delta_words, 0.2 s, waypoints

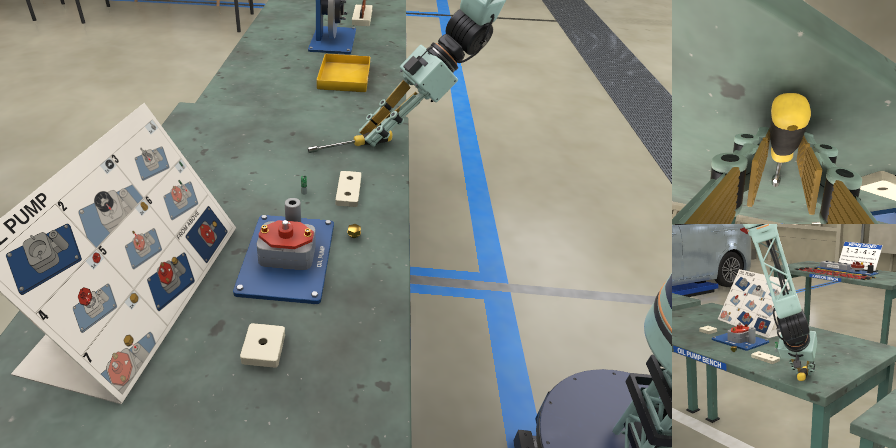R 106 659 1193, -67 71 -23, 32 0 -95, 31. Camera 691, 1 63 78, 100 -2 0

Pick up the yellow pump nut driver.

R up 9 tipaway 0 close 31
